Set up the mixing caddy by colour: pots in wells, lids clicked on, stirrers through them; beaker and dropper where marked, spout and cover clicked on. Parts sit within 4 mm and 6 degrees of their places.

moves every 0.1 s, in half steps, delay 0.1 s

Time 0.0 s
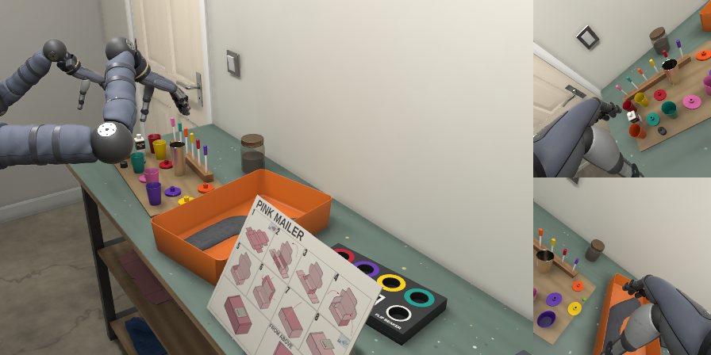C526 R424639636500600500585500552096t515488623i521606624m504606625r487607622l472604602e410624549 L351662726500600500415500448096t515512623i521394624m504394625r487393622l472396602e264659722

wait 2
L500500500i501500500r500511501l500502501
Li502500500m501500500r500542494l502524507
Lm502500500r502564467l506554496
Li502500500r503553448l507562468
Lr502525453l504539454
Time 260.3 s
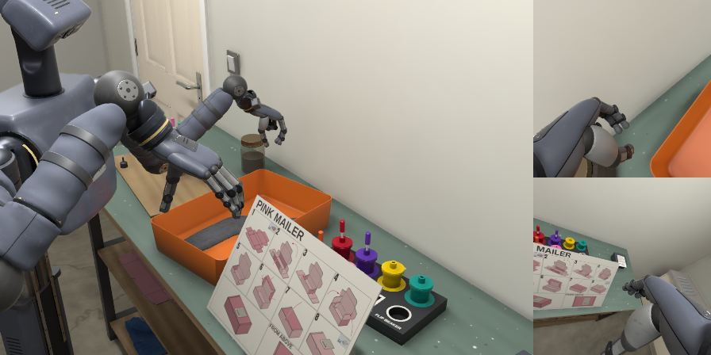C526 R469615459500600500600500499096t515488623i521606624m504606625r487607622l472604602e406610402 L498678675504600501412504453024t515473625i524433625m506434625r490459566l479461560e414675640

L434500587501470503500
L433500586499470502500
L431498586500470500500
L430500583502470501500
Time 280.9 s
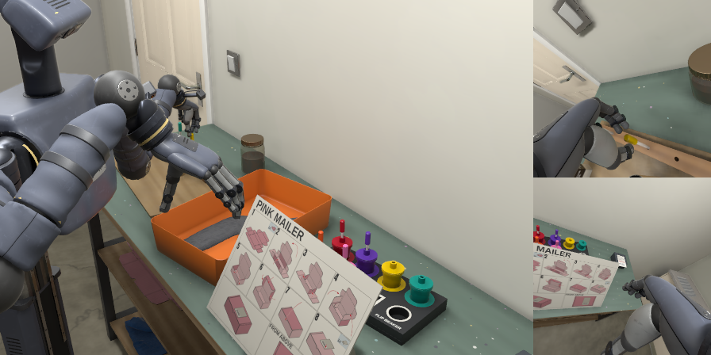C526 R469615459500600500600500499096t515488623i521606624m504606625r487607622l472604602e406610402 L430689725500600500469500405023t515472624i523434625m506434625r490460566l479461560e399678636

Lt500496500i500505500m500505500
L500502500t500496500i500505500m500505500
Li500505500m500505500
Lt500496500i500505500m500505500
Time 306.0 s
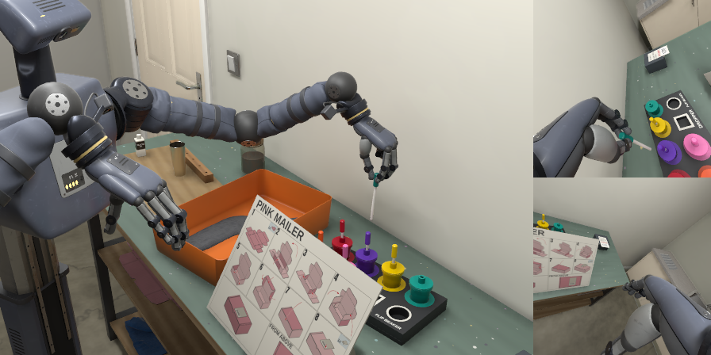C526 R450615439500600500597500478096t515488623i521606624m504606625r487607622l472604602e376610398 L562651555501600499414501552004t515463624i523445625m506443626r490457556l478459551e484642612

L560500417499470497500
L562502416500472496500
L562506416500472496500
L555524423499474497500
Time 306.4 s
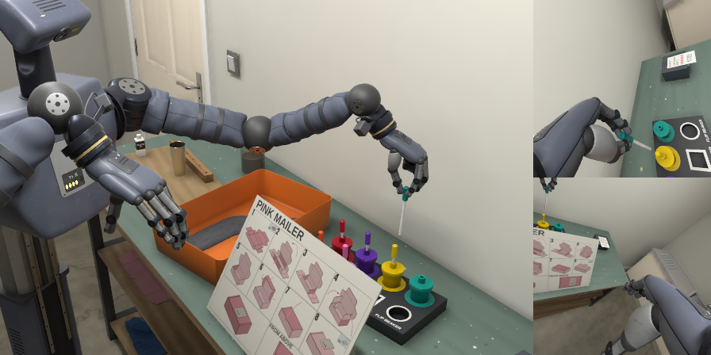C526 R450615440500600500597500478096t515488623i521606624m504606625r487607622l472604602e376610398 L575651537502600499406503533004t515463624i523445625m506443626r490457556l478459551e491638591

L545544436499476497500
L530558461500480496500
L517562481500486496500
L506554496501492498500t498490497i500504499
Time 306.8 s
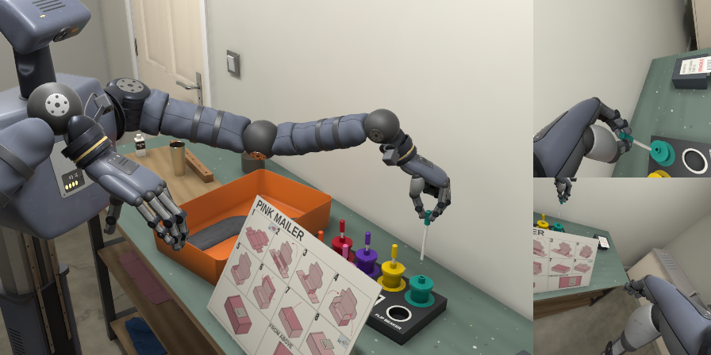C526 R450615439500600500597500478096t515488623i521606624m504606625r487607622l472604602e376610398 L584661525504600499402504517004t515463624i523445625m506443626r490457556l478459551e493634573

L502536501
L499520502
hold
Lt500489496i499501499m500508496
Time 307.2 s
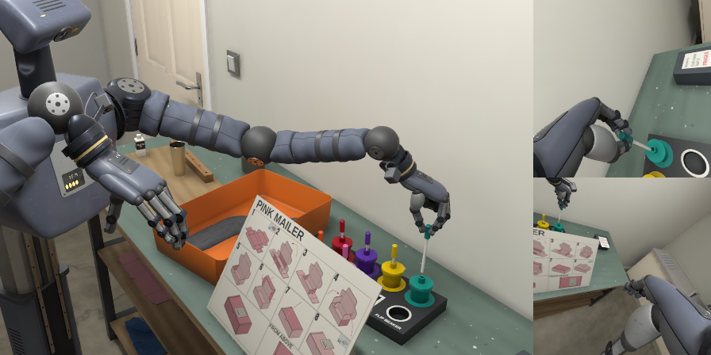C526 R450615440500600500597500478096t515488623i521606624m504606625r487607622l472604602e376610398 L584668525504600500401504515003t514464624i524447625m506443626r490457556l478459551e492637572

hold
hold
hold
Le495510487
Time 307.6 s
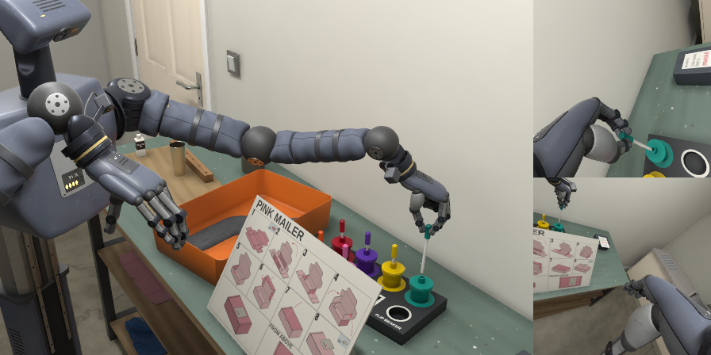C526 R450615440500600500597500478096t515488623i521606624m504606625r487607622l472604602e376610398 L584668525505600500401505515004t514463624i524446625m506443626r490457556l478459551e492637572

Le492516477
Le493514480
hold
hold
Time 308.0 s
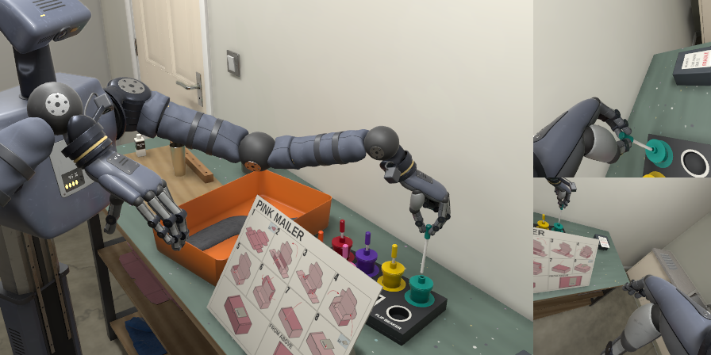C526 R450615439500600500597500478096t515488623i521606624m504606625r487607622l472604602e376610398 L584668525504600499401504515004t514463624i524446625m506443626r490457556l478459551e491640569

hold
L498504499500500496500
L495510496501500494500
L494516498
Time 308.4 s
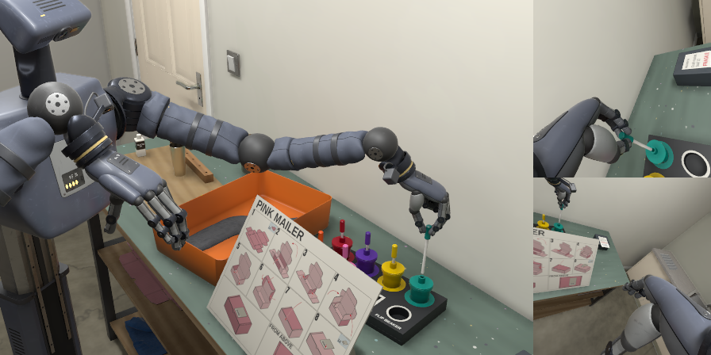C526 R450615440500600500597500478096t515488623i521606624m504606625r487607622l472604602e376610398 L584668524506600500401506515004t514463624i524446625m506443626r490457556l478459551e491641569

L498516499
L500522500
L500528500
L500538500
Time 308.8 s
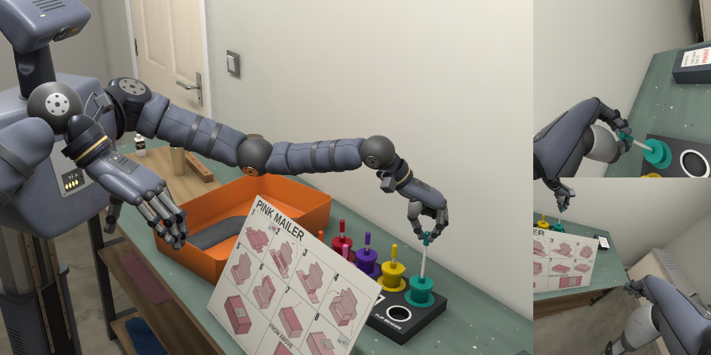C526 R450615439500600500597500478096t515488623i521606624m504606625r487607622l472604602e376610398 L584673524507600500401507515004t514463624i524446625m506443626r490457556l478459551e490644570

L500546500
L500552500
L500552500t501490497i499503499m499509496
L500542500
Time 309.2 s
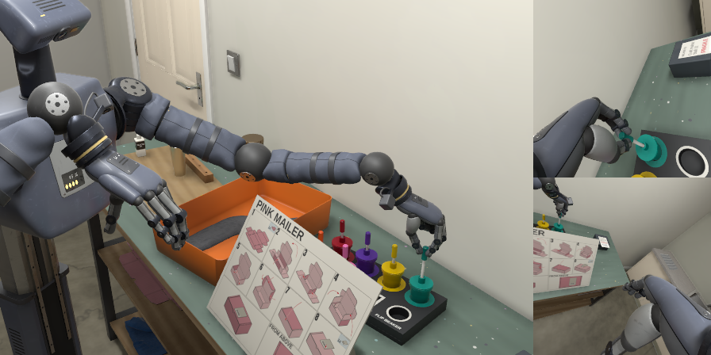C526 R450615440500600500597500478096t515488623i521606624m504606625r487607622l472604602e376610398 L584683524507600500401507515004t514463624i524446625m506443626r490457556l478459551e488647569

L497530501
L498518499
L500512500
hold
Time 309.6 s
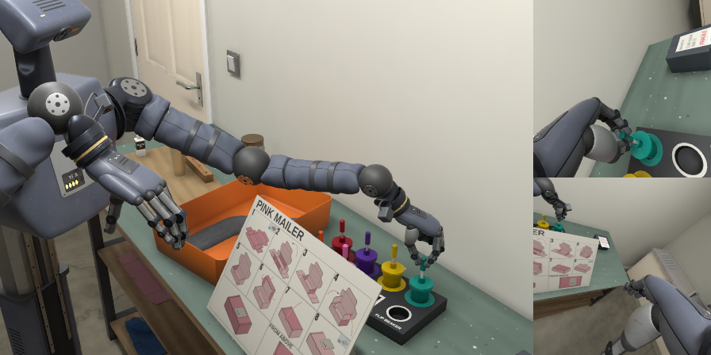C526 R450615440500600500597500478096t515488623i521606624m504606625r487607622l472604602e376610398 L584689524507600500401507515004t515463624i524446625m506444626r490457556l478459551e487649569

hold
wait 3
L502498501
hold
Lt499490497m500508496
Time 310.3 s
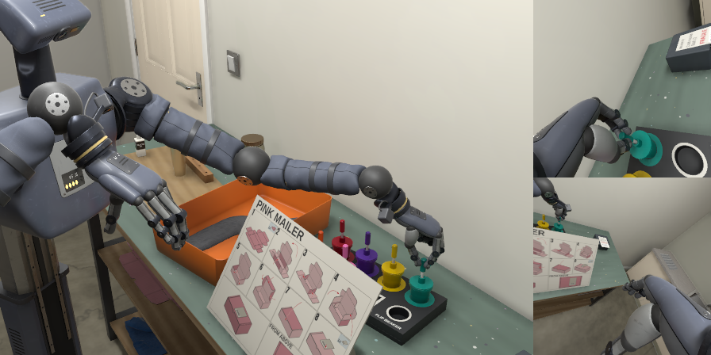C526 R450615440500600500597500478096t515488623i521606624m504606625r487607622l472604602e376610398 L584690524507600500401507515004t515463624i524446625m506444626r490457556l478459551e487649569

hold
hold
Lt499495498i500501499m500504498
L500498500t501500500i500499500m499500500
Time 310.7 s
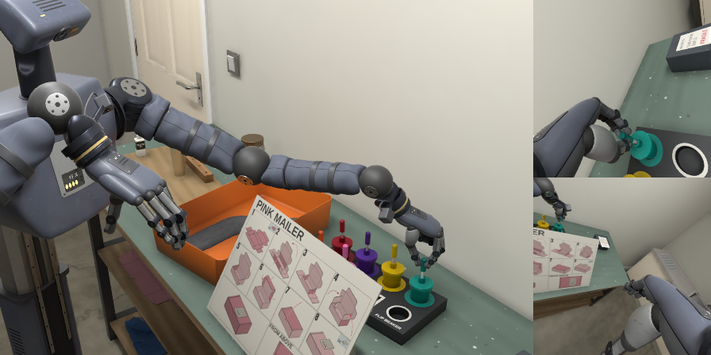C526 R450615439500600500597500478096t515488623i521606624m504606625r487607622l472604602e376610398 L584690524507600500401507515004t515463624i524446625m506444626r490457556l478459551e487649569

Lt500501500i500498500m500499500
Lt500503500i500497500m500497500
Lt500504500i500496500m500496500
Lt500508500i500491501m500491500r500501502l500501501
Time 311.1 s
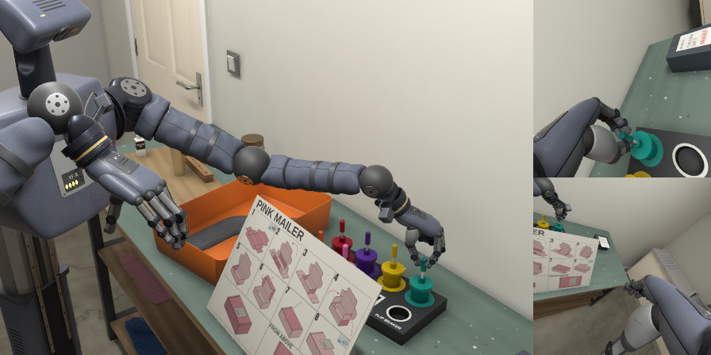C526 R450615439500600500597500478096t515488623i521606624m504606625r487607622l472604602e376610398 L584689524507600500401507515007t515465624i524444625m506442626r490457556l478459551e487649569

Lt500506500r500500504l501503503
Li500494500m501495499r500502506l501502505
L500482500r500501503
L499456502r500503504
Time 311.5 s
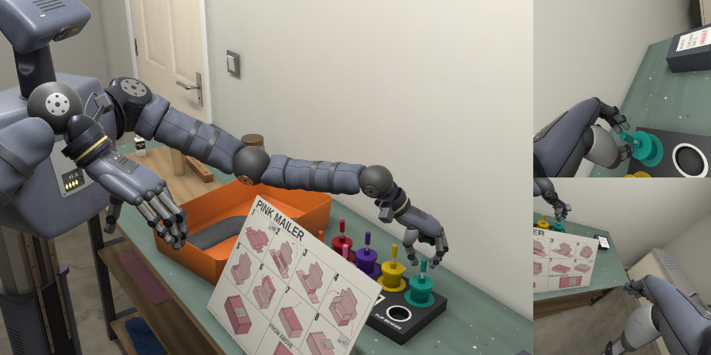C526 R450615440500600500597500478096t515488623i521606624m504606625r487607622l472604602e376610398 L584689524507600500401507515023t515472624i524435626m506433626r490458560l478461554e487649569

L492444525500494500500r500502503l500500502
L480448557500490500500r500501503
L470464585500486500500r500500502l500500502
L466482601499484502500t500502500i500497500m500498500
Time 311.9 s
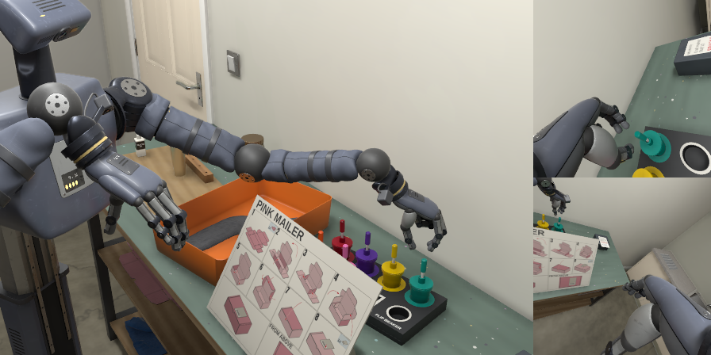C526 R450615439500600500597500478096t515488623i521606624m504606625r487607622l472604602e376610398 L582679530508600500401508511024t515472624i524434625m507433625r490461564l478461557e487650574

L463494606501482503500t500511500i500489500m500490500r500499502l501500502
L462498603501482503500
L459500602499482502500
L457500601499482502500
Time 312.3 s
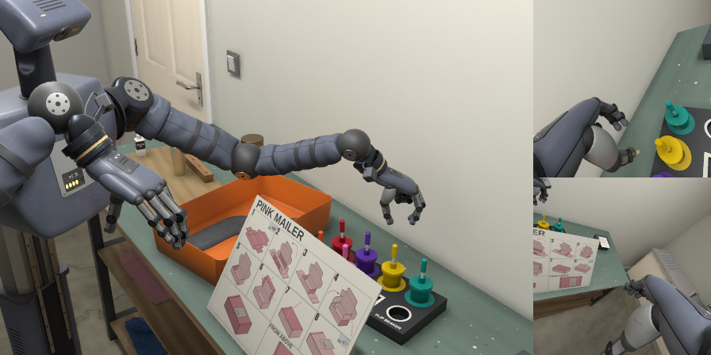C526 R450615440500600500597500478096t515488623i521606624m504606625r487607622l472604602e376610398 L574676552507600501400507498039t515480624i524426625m507426625r490460566l479461559e482657592

L457500601501480503500
L456500603501480503500
L453500600499480502500
L451500599500480500500e454500576
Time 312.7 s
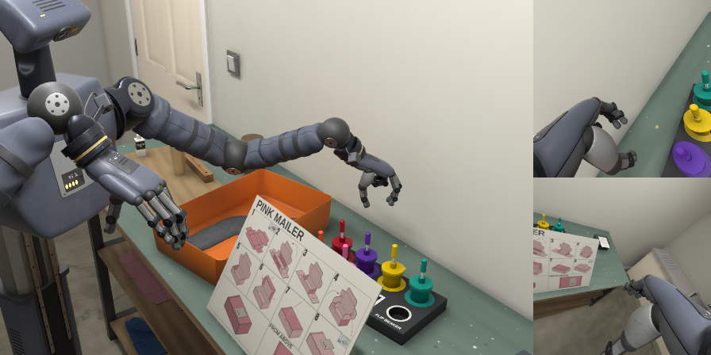C526 R450615440500600500597500478096t515488623i521606624m504606625r487607622l472604602e376610398 L564676574506600502401506484045t515483624i524423625m507423625r490459566l479461559e474660609

L449500598502480501500e453496575
L449500598501480503500
L448500595499478502500
L446500595499478502500
